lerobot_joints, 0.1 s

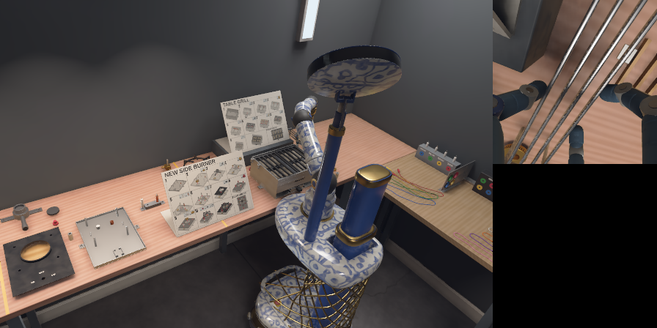R joints 11 60 -51 60 43 78 40, 553 -335 76, -1 0 -100, -9 -100 0, 63, tips 0 -43 146, 31 20 145, -32 21 146. Torso joints 511. Base. Camera -816 1087 1202, 66 -49 -57, -55 -83 8
{"j1.pos": 11.3, "j2.pos": 59.7, "j3.pos": -51.2, "j4.pos": 60.1, "j5.pos": 43.3, "j6.pos": 78.0, "j7.pos": 40.0, "grip.pos": 44, "thumb_x.pos": 0.0, "thumb_y.pos": -42.6, "thumb_z.pos": 146.4, "index_x.pos": 31.5, "index_y.pos": 20.4, "index_z.pos": 145.5, "middle_x.pos": -31.9, "middle_y.pos": 20.7, "middle_z.pos": 145.6, "t1.pos": 510.8, "forward.pos": 0.0, "left.pos": 0.0, "turn_left.pos": 0.0}

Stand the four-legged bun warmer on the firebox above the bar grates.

{"j1.pos": 11.4, "j2.pos": 58.9, "j3.pos": -51.4, "j4.pos": 59.4, "j5.pos": 42.9, "j6.pos": 79.1, "j7.pos": 40.4, "grip.pos": 33, "thumb_x.pos": 0.0, "thumb_y.pos": -30.9, "thumb_z.pos": 144.5, "index_x.pos": 25.4, "index_y.pos": 12.8, "index_z.pos": 144.2, "middle_x.pos": -24.8, "middle_y.pos": 13.3, "middle_z.pos": 144.0, "t1.pos": 510.9, "forward.pos": 0.0, "left.pos": 0.1, "turn_left.pos": 0.0}
